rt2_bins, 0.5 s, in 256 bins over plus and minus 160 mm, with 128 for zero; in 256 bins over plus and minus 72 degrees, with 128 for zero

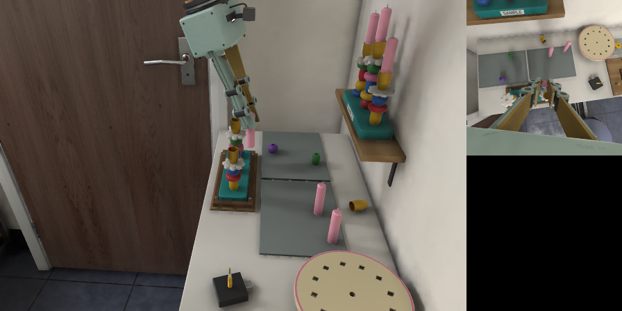R 683 482 228, 35 -8 -93, -26 -97 -1, 19. Base. Camera 711 -254 599, -7 84 -54, 100 8 -1

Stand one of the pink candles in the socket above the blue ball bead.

0 103 124 131 128 128 128 236 128 128 128
